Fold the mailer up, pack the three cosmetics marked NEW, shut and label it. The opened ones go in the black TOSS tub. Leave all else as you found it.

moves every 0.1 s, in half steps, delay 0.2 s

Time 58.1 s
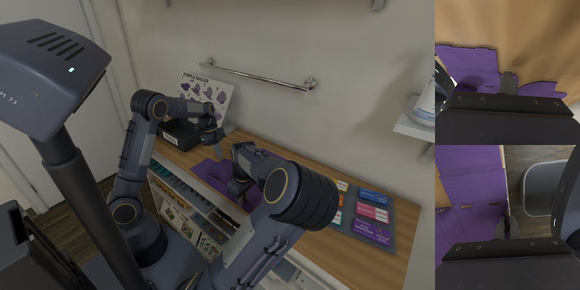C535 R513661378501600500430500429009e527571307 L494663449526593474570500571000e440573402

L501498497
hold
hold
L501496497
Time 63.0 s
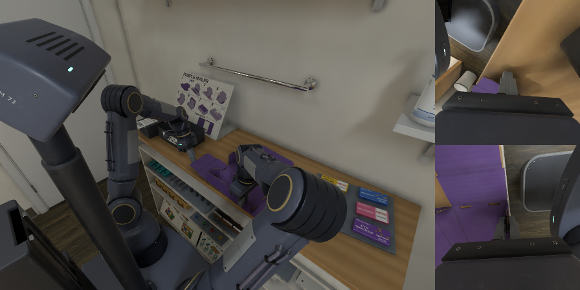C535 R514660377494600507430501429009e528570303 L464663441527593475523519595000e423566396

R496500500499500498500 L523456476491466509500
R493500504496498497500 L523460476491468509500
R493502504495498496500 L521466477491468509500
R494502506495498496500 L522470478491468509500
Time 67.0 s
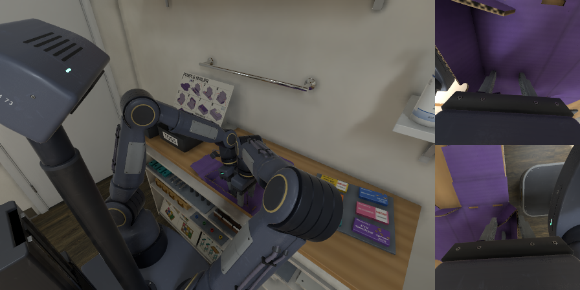C535 R518651376500600501430500428061e526569301 L513665396522595478570500571050e441565381

R566480536492502507500
R563494552492502507500
R564502561494504506500
R560504563494504506500
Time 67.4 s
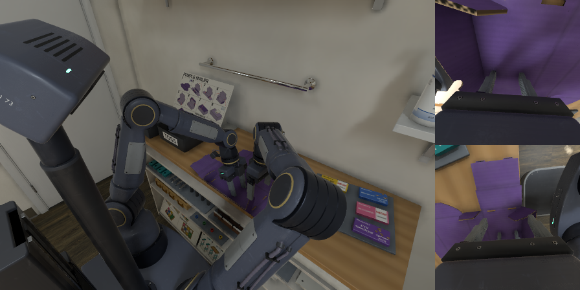C535 R530646381496600496429494429090e529571305 L513665396522595478570500571050e441565381

R560502563494502506500
R555504558493502504500
R534502536
R510500513500500500500
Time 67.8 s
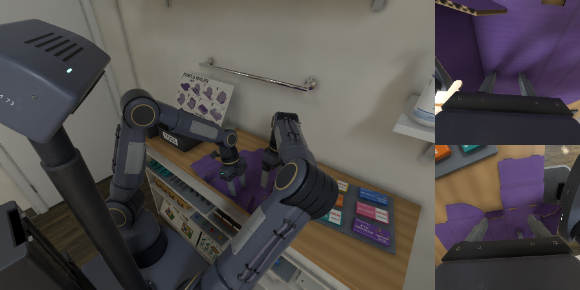C535 R543647394491599491428487431090e536580321 L513665396522595478570500571050e441565381

hold
R499498498
R499504498500500500508
R496528497498500501500
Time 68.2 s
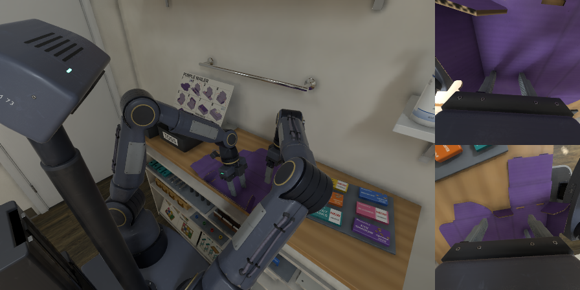C535 R546647397491599490428486432090e537584327 L513665396522595478570500571050e441565381

R492554498496498505500
R490556494
R489542492
R486510487
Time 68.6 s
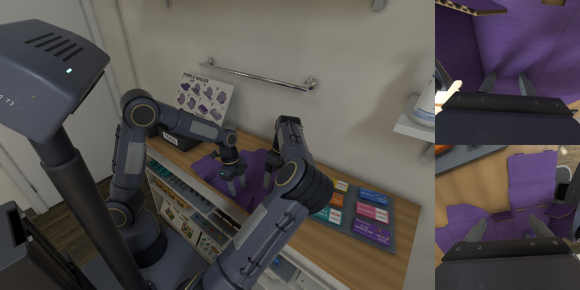C535 R545656397488599488429483431098e539587328 L513665397522595478570500571050e441565381

R483484482
R482472480e496484477
R480470481e497486479
R478474478
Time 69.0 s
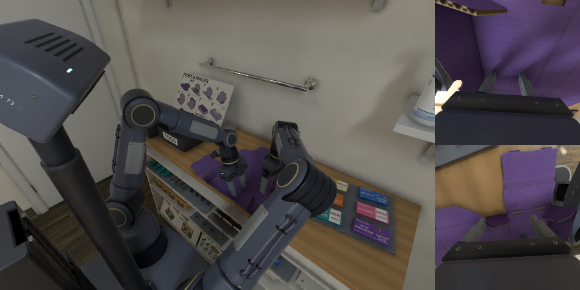C535 R542656394489599489429484431098e538585325 L513665397522595478570500571050e441565381

R474478473
R470482471
R467488470497500502507
R466494468497504502500
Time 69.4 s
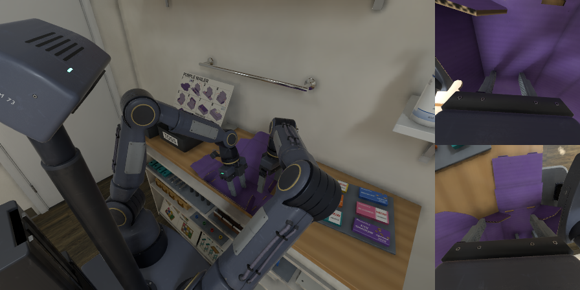C535 R539651390490599490429485431099e537581320 L513665396522595478570500571050e441565381

R464500468498506501503
R466510471503508496500
R471518477507508492471
R482524485509506488500
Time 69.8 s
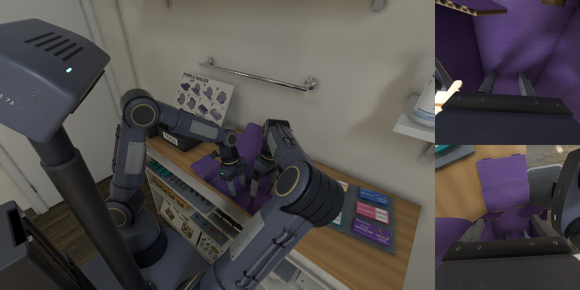C535 R532649384491599491427487433106e534577314 L513665396522595478570500571050e441565381

R495528491511502487460
R503528496510500490464
R507530496507500492500
hold
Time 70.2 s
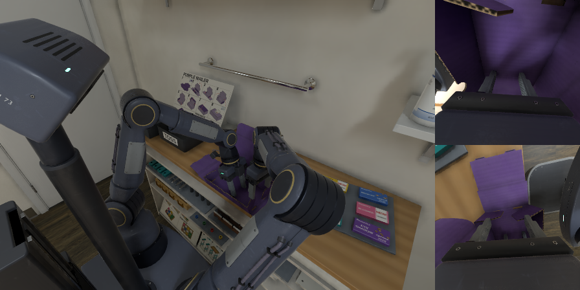C535 R530651383500600501424501436067e530572308 L513665396523595478570500571050e442565381

hold
R501522493
hold
R501522493498500501497
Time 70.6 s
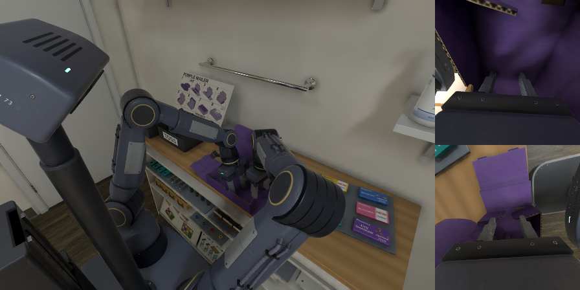C535 R530652383503600504423505436052e529572306 L513665396523595478570500571050e442565381

hold
R500524491496500500493
R500526491496498500500
L497518499501498502460
R499522494 L493488504499490503460
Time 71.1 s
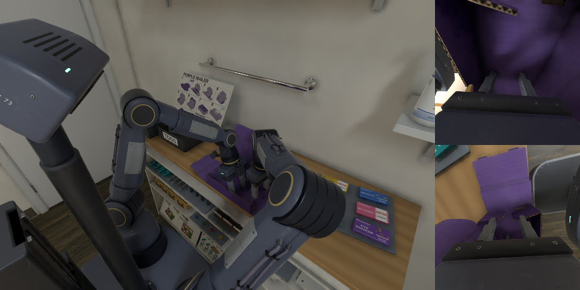C535 R531652383503600504423505436046e529572306 L513665396523595478570500571050e442565381

L488454507497478504460
L489428509495470503460
L487426510493464504470
L480436518493464504500e462488485
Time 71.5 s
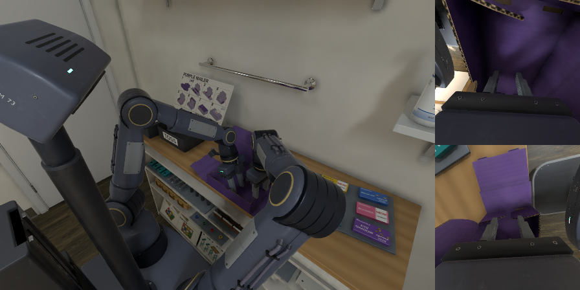C535 R531653383503600504424505436044e529572306 L511661397523595479565502576030e438564380

L471442525493462504500
L462458535493464504500
L454470544493462504500
L448486547494462506500
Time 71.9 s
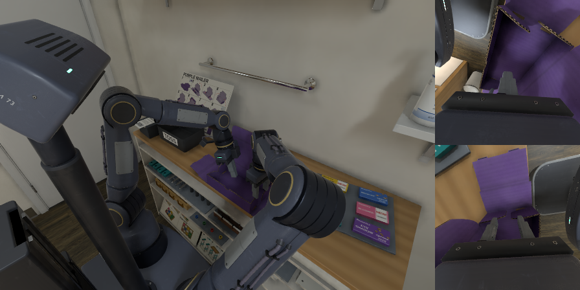C535 R531653383504600504424505436044e529572306 L507647401525595481542507591000e429561377

L447496548492462507500
L447502548491464505500
L448504547493464504500
L448504550494462506500e479498503
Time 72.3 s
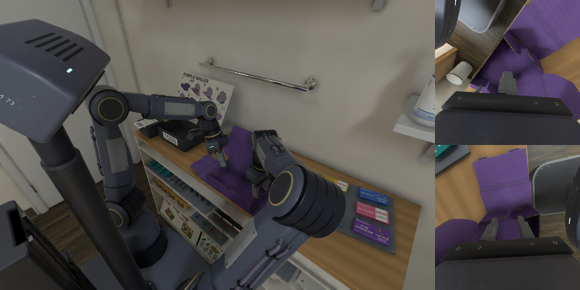C535 R531653383504600504424505436044e529572306 L497642411527595483514514598000e421561379

L448504550494464506500e483500503
L447504548494464506500e482500505
L448504547493464504500e483502507
L448504547493462504500e487502505
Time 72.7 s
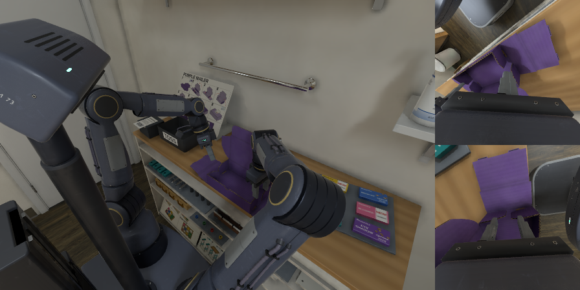C535 R531653383504600504424505436044e529572306 L485643422529595486486519597000e415561380

L448504547494464506500
L447506548494462506500
L450512546493464504500
L454526544493464504500
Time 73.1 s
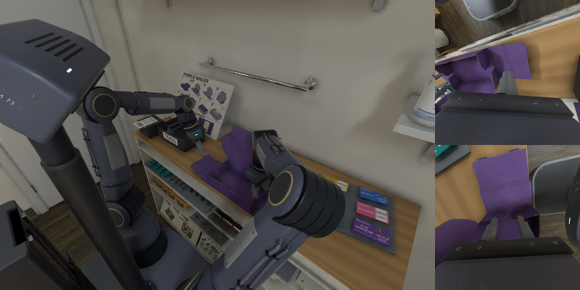C535 R531653383504600504424505436044e529572306 L473644434529595489456523587000e412561382

L464542534494464506500
L478568519496472505500
L495580503497482504500
L501554497
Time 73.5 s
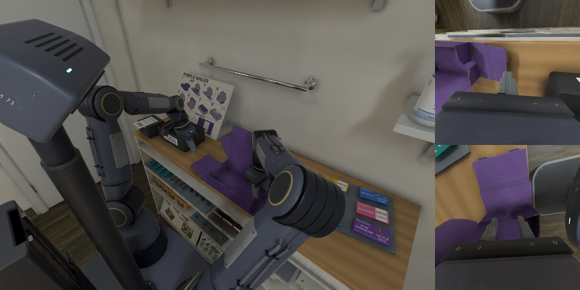C535 R531653383504600504424505436044e529572306 L464650442529595491436526573000e415561384

L501518497
L499500498502500499500
hold
hold
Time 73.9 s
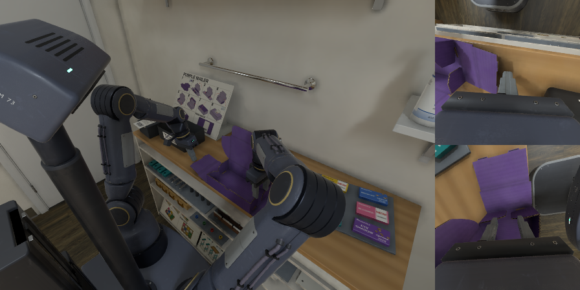C535 R531653383504600504424505436044e529572306 L464661443528596492430526567000e422563387

R496524493494500506500 L518504483495500496500e511500499
R496524493491500509497 L534506467490500490500e509500500
R496524493490500510500 L533490465485500485500e493500504
R496526493490500508500 L527468471479500479500e479500507
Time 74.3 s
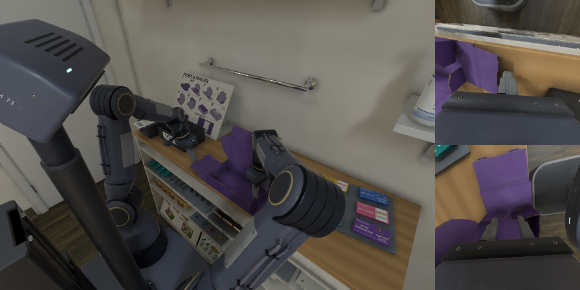C535 R530653383503600503424504436043e529572306 L465662442529595491431527567000e422563387

R497526495494500506500 L525456475476502474500e478502510
R499524494 L524456477476502474512
L527454474477500476500
L527456471481500478534
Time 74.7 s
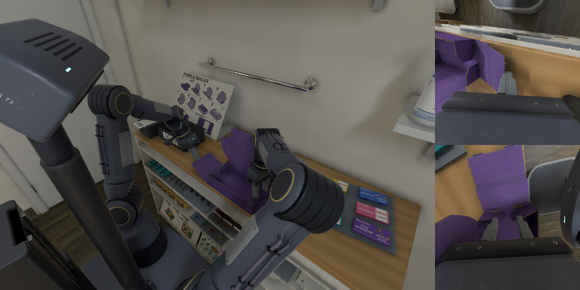C535 R530653383499600499423499436040e531573308 L470655436544587477437548561000e419563388

L526466472483500482500
R498522492 L523480476487500484526
L524490477492500490500
L523494476498500497508
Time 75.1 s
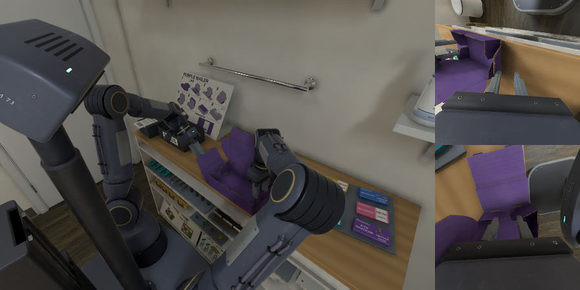C535 R530653383499600499423498436040e531573308 L475648431554577467444563554034e416563389

L527498471
L530502467
L533504468
L533506465501500502500
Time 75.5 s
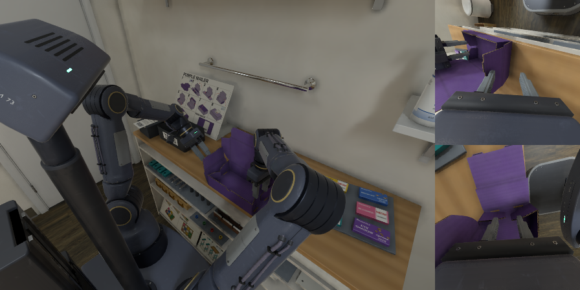C535 R530653383499600499423498436040e531573308 L481647425558573465447567552054e415562388

L533512465507500508500
L532518466513500516500
L529520470519502522500e519494473
L525518475524502526496e524492468
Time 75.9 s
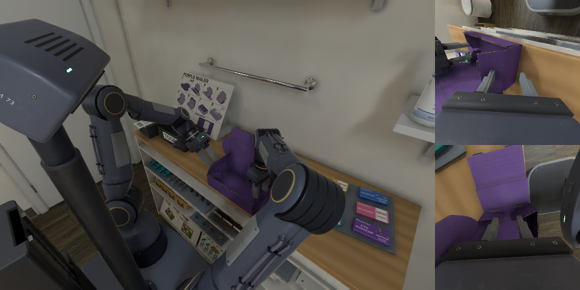C535 R530653383499600499423498436040e531573308 L488648420556575466445565553054e416562386

L515516482526500527500e524492466
L507514492526500527494e526494465
L501514497527500528500
L500514500527500528496
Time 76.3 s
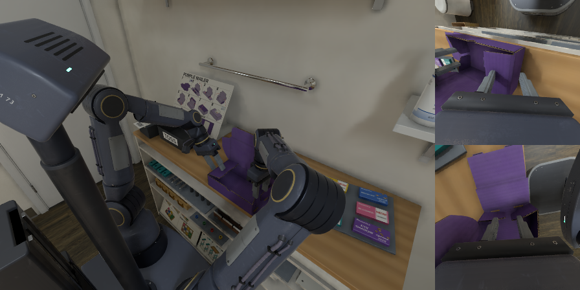C535 R530653383499600499423499436040e531573308 L493652415540590481434542563048e421560378

L498520501527500528500
L497528502526500527494
L495532503523500524500
L492532507520500519494
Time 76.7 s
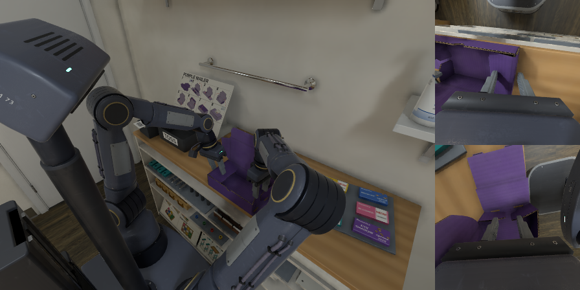C535 R530653383499600499423499436040e531573308 L493655415523597497429519568044e427560372

L490528508510500510500
L490524508505500504476
L490514508
L490504508
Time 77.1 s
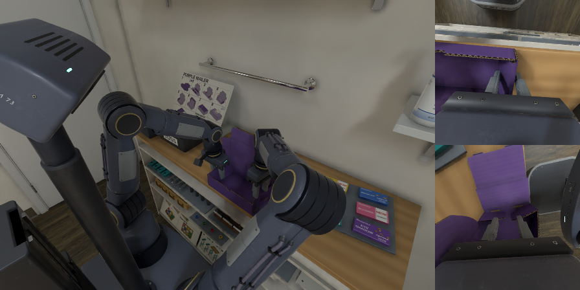C535 R530653383499600499423499436040e531573308 L492661415510599510428501570032e436562365

L492500507
L489498509
L487496510500500500497
L489492509500500500507
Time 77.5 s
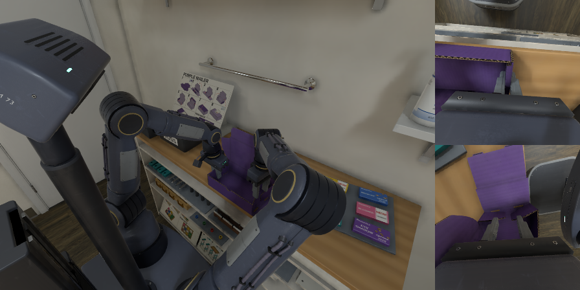C535 R530653383499600499423499436040e531573308 L491663416510599510428500569009e437562366

L492490507
L492490507
hold
hold
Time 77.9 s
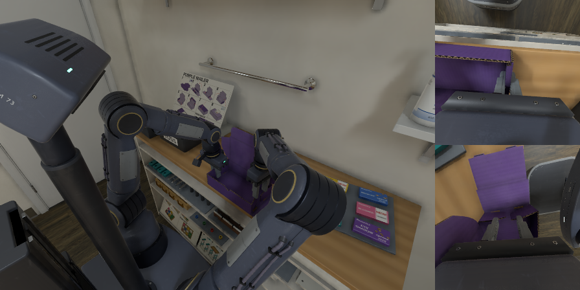C535 R530653383499600499424498435039e531573308 L490662417509599511428499570009e436562366

hold
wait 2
L493504504
L491514505
L493518504
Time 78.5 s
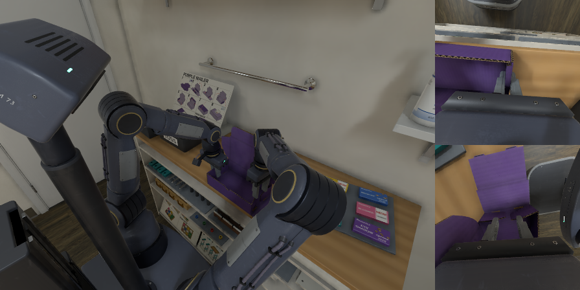C535 R530653383498600499424498435039e531573308 L490662417509599511428499570009e436562366

L493522504
L493530504
L493532504
L493524504
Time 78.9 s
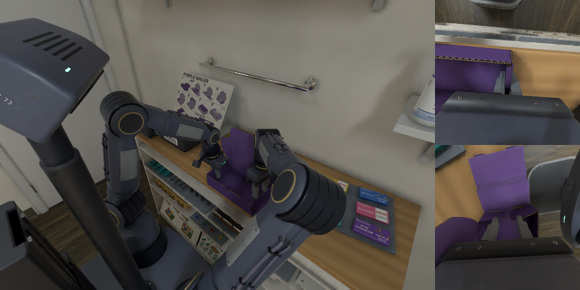C535 R530653383499600499424498435040e531573308 L490664417510599511428500570009e437562367

hold
hold
R502522495497500502503 L494510501499498503511
R502522495497500499504 L497502499e505502493
R502522495499500498500 L500496496498500501500e502500492
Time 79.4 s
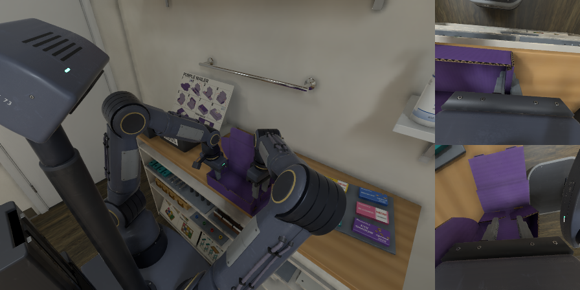C535 R530653383498600499424498435040e531573308 L490665417511599511428500570009e438562367

R503520496 L501490493
R501520497500500500500 L502486495
R501522497 L499488498501500502488
L497490502
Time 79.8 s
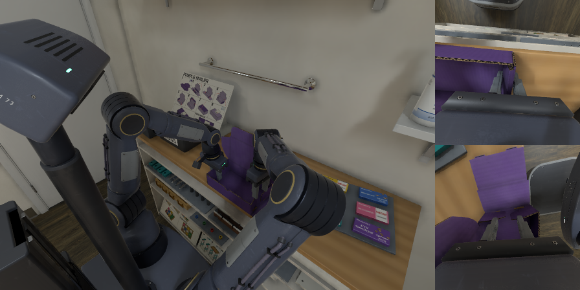C535 R530653382500600500424500435042e530572307 L491664416510599510428500569020e438562366

hold
L496494505
L496492505
L498492501
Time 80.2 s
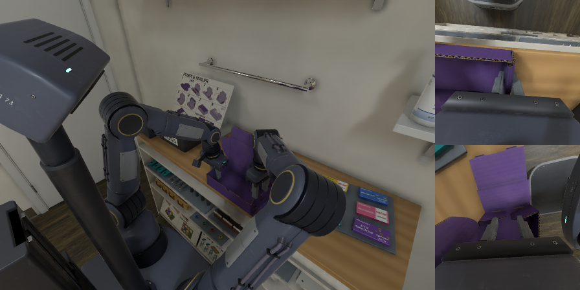C535 R530653382500600501424501435042e530572307 L490663417510599511428500569010e437562365

L497492502
L497494502499500498497
L497494502499500498507
hold
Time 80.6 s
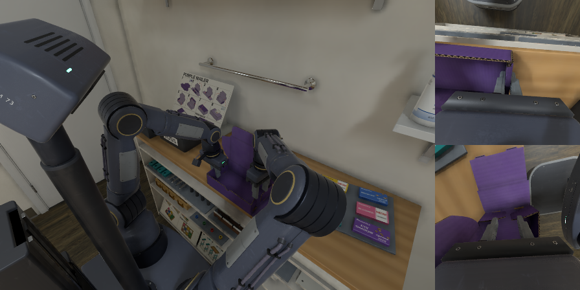C535 R530653382500600501424501435042e530572307 L490662417509599511428499569009e436562365

hold
hold
hold
hold
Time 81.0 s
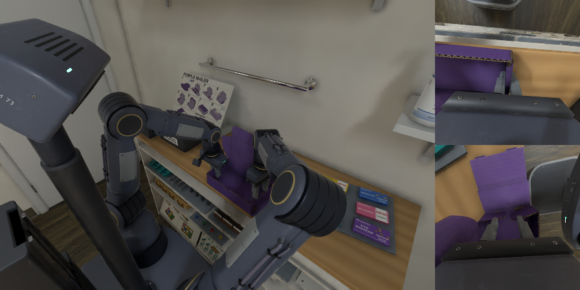C535 R530653382500600501424501435042e530572307 L490661417509599512428498569009e437562365

hold
L497506502
L497514502
L498518501
L498520501
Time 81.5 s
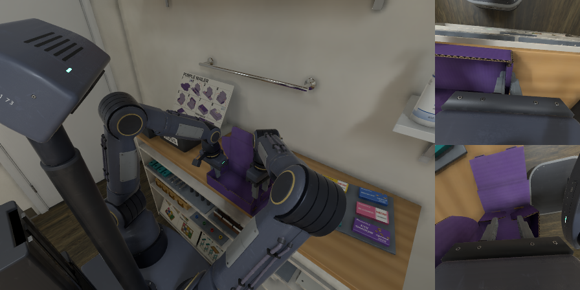C535 R530653383500600501424501435042e530572307 L490662417510599511428499569009e437562365

R503522496497500502500 L498528501
L497532502
L498528501
hold
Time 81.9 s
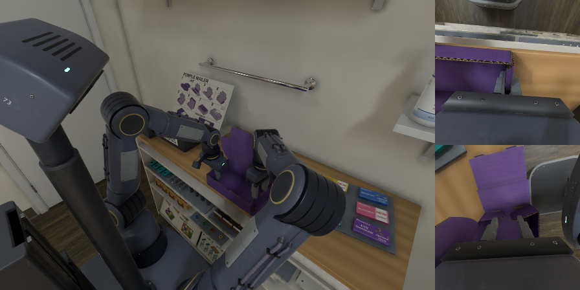C535 R530653383500600501424501435043e530572307 L490665417510599511428500569009e438562366

hold
R503522496499500498500 L499510498498500501510
R503522498501500497500 L501502497498500501508
R505522497503500496500 L500494496
R505522497503500496500 L502488495
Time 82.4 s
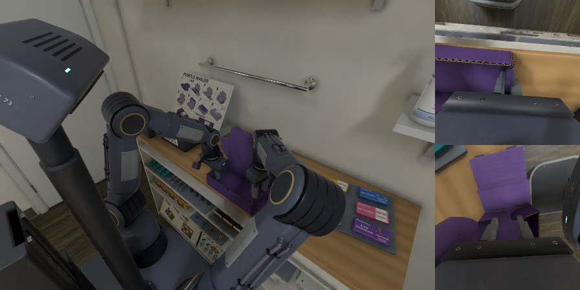C535 R530653383501600501424502436042e530572307 L490665417510599511428500569009e438562366

L501482497
L499484498498500501489
R501522497498500501500 L498488501
L500490500
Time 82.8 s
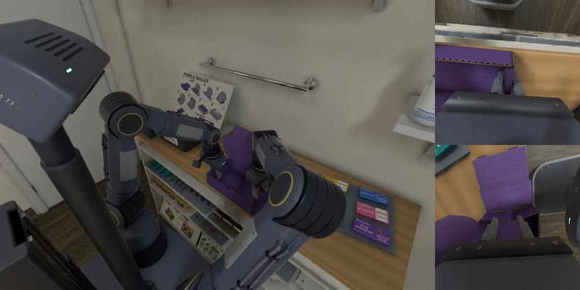C535 R530653383504600504424505436042e529571306 L490663417510599511428500569012e437562366

L498488501
L498490501
L498490501495500496504
L497490499
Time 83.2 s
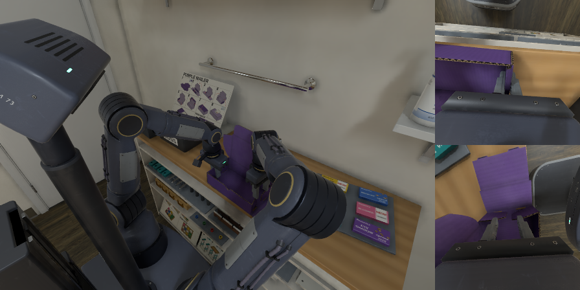C535 R531653382504600504424505436042e529571306 L490661417508599513428497569009e437562365

hold
hold
L497494502
hold
hold
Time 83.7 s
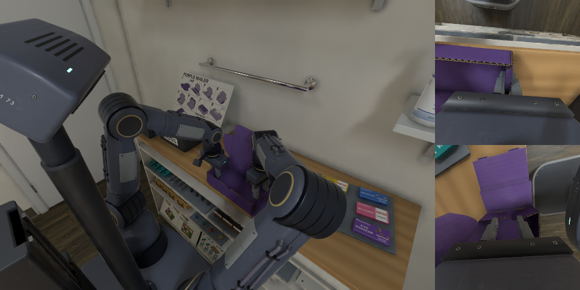C535 R531653383504600504424505436042e529571306 L490661417507599513428496569009e437562364

hold
L497504499
L496512500
L497516499
L497518499
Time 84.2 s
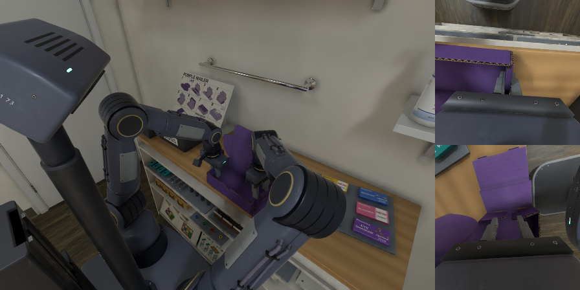C535 R530653383504600504424505436042e529571306 L490662417508599513428497569009e437562364

L497520499
L497522499
L497530499
L497536499
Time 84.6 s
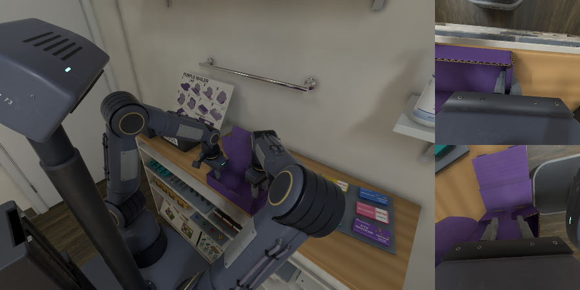C535 R530653383504600505424506436042e529571306 L490664417510599511428500569009e438562367

L497534499
hold
hold
L497516499499502503510
L497504499499502503505e503502494
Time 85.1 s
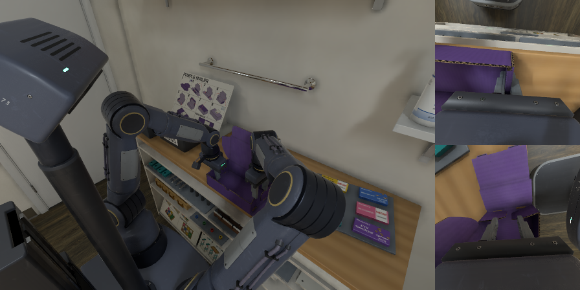C535 R530653383504600505424506436042e529571306 L490665417511599511428500569009e438562367

L499500498
L500498500500500500500
L507494505510500490500
L514492513522500481500
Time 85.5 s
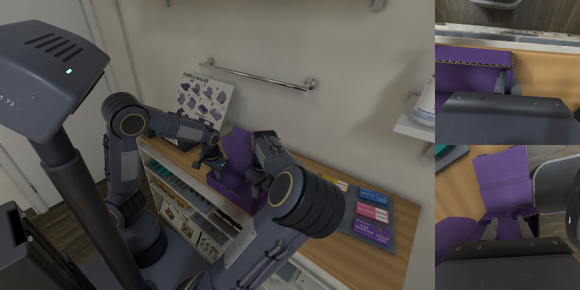C535 R530653383504600505424506435042e529572306 L490665417510599511428500569009e438562366

L516490516526500476500
L517488518528500475500
L518488520528500473500
L517488518527500474500
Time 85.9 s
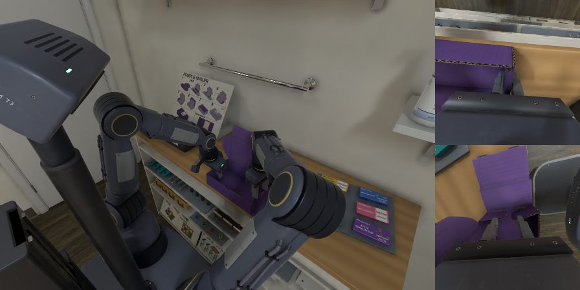C535 R530653383504600504424506435042e529571306 L493663420524594525428500569014e432561362

L517486518527500474500
L517486518528500475500
L517486518529500475500
L514486517528498475494
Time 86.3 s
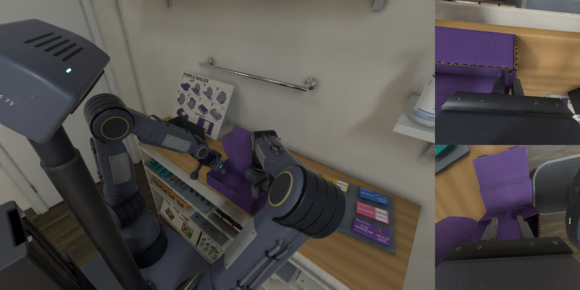C535 R530653383504600504424506435042e529571306 L496661423539583540428500569014e431561359

L508490510516498484500
L502494503
L499496503
hold
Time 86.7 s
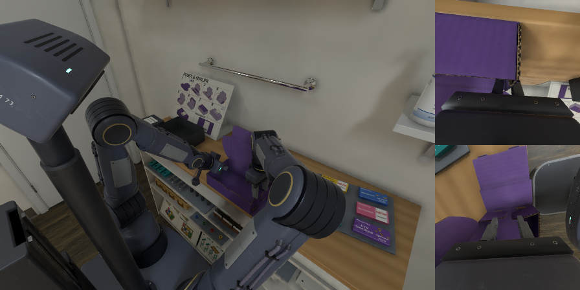C535 R530653383504600505424506435042e529571306 L499658426551567554427500569014e434561356

hold
hold
L498504501
L498510501
L498512501
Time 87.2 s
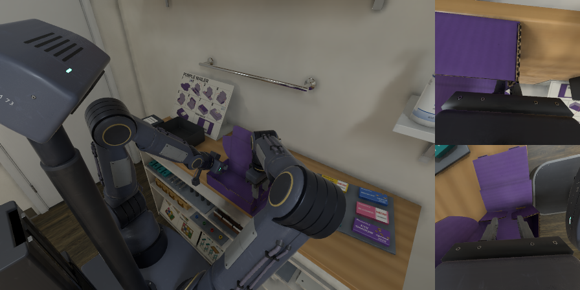C535 R530653383504600504424506435042e529571306 L499658426551567554428499569009e433561355

L500514500500500500500
L500520500
L498524501
L497524499
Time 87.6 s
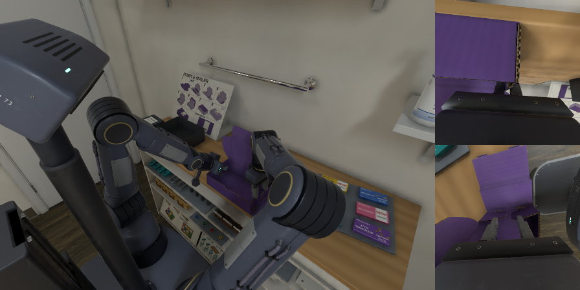C535 R530653383504600505424506435042e529571306 L499659427552566554428500569009e434561357

L497526499
L497526499
hold
hold
